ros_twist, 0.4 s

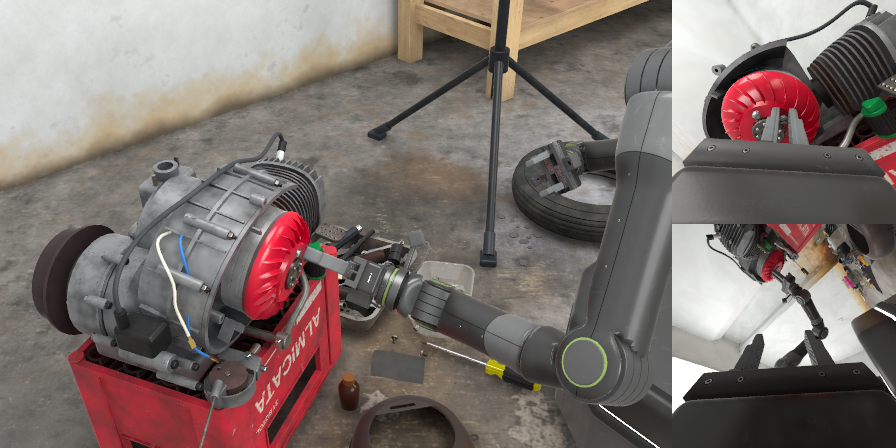R 456 -37 315, -21 95 23, -67 3 -74, 58. L 434 551 413, 85 49 20, 47 -55 -69, 12. Camera -333 1043 1117, 67 -47 -58, -60 -80 -4

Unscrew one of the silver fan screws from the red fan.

right_twist: {linear: {x: 0.000, y: 0.000, z: 0.000}, angular: {x: 0.00, y: 0.00, z: 0.00}}
right_gripper: {position: 0.058}
left_twist: {linear: {x: 0.004, y: -0.005, z: -0.013}, angular: {x: 1.69, y: 0.99, z: 0.37}}
left_gripper: {position: 0.027}
